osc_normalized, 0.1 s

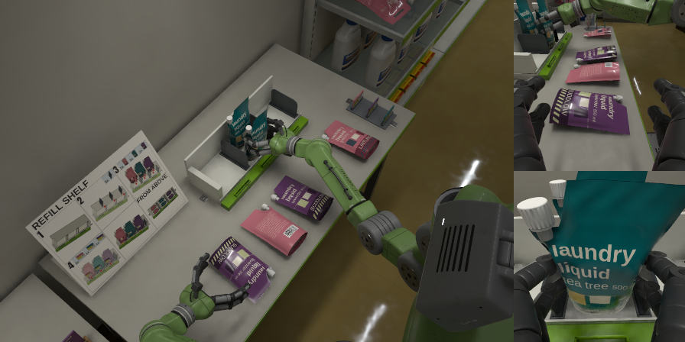R 747 -394 932, 93 -1 -35, -1 -100 0, 76, tips 18 -47 147, 18 45 147, -18 46 147, -18 -46 147. L 510 67 964, -1 -95 -31, -100 1 0, 124, tips 19 70 147, 18 -70 146, -18 -70 147, -18 70 146. Base. Camera 141 410 2195, 34 -45 -83, -80 -60 0

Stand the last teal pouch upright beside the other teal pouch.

[-0.002, 0.003, -0.004, 0.000, 0.000, 0.000, 0.02, -0.002, -0.016, 0.000, 0.000, 0.019, 0.002, 0.000, 0.017, 0.000, 0.000, -0.016, 0.000, 0.000, 0.000, 0.000, 0.000, 0.000, 0.000, -0.98, 0.000, 0.000, 0.000, 0.000, 0.000, 0.000, 0.000, 0.000, 0.000, 0.000, 0.000, 0.000, 0.000, 0.000, 0.000]
